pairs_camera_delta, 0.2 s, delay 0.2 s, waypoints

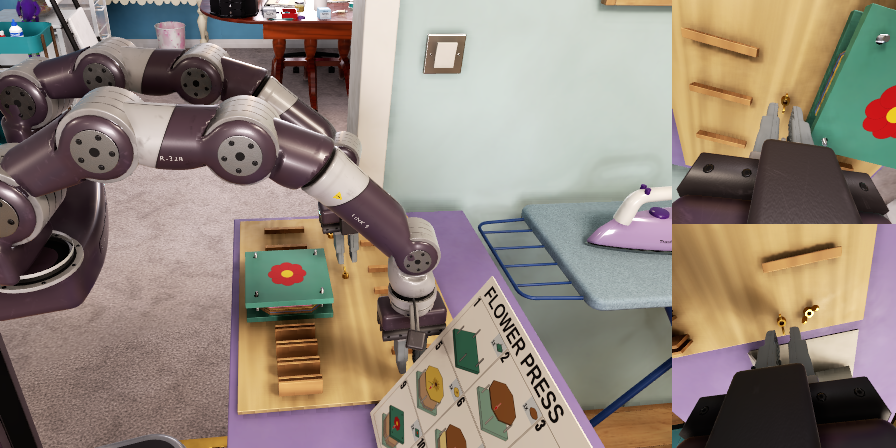R 116 218 918, 4 84 55, 99 -10 9, 16. L 21 61 1153, 4 84 55, -98 14 -14, 16. Base. Camera 739, 4 -84 -54

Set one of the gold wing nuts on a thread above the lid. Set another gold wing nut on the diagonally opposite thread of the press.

R: position x=-1 y=+21 z=+16 rotation rx=+0.0 ry=+0.4 rz=+0.3 | L: position x=-1 y=+20 z=+20 rotation rx=+0.0 ry=-0.6 rz=-0.3 | base forward=+0 left=+0 turn_left=+0.0
